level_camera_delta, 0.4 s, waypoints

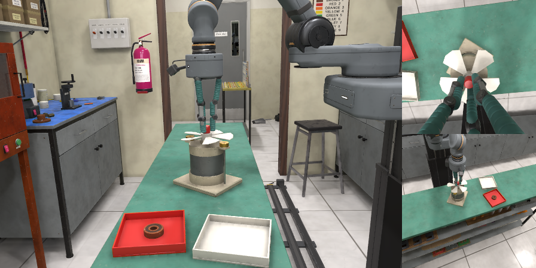R 8 201 892, 0 100 -1, -55 1 83, 20. Base. Camera 1232, -1 24 97, 100 3 0

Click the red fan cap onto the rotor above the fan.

R501500501501499499512 B500500500
